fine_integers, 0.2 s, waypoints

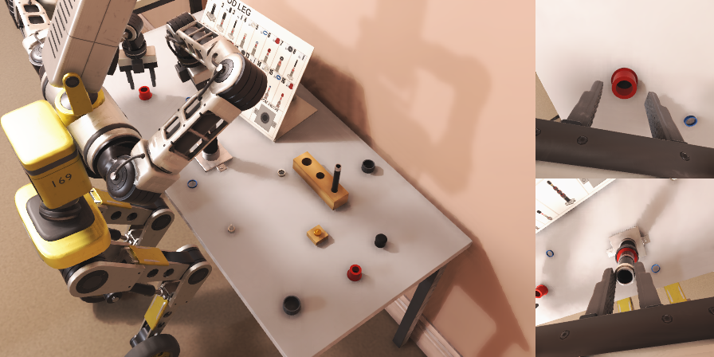R 335 -1 242, 15 -2 -99, -13 -99 0, 25. L 293 334 52, -1 0 -100, 92 -39 -1, 55. Base. Camera -117 -929 1186, 35 51 -78, 82 -57 0
33473,-88,24154,31188,-2036,2347,2524,29254,33401,5238,-26158,-17266,105,5474,0,0,0

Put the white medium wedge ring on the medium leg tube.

33438,-161,19982,31145,-2026,2408,1531,29274,33383,5237,-26157,-17264,108,5474,0,0,0
